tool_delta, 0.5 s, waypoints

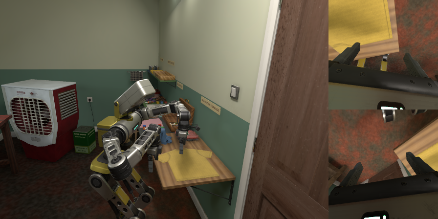R -43 638 974, 0 100 0, 22 0 98, 110. L 130 603 1109, 0 100 0, -22 0 -97, 110. Base. Camera 1570, 1 31 95, 100 -3 0

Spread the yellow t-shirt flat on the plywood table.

R501500500500500500500 L500500500500500500500 B543505649
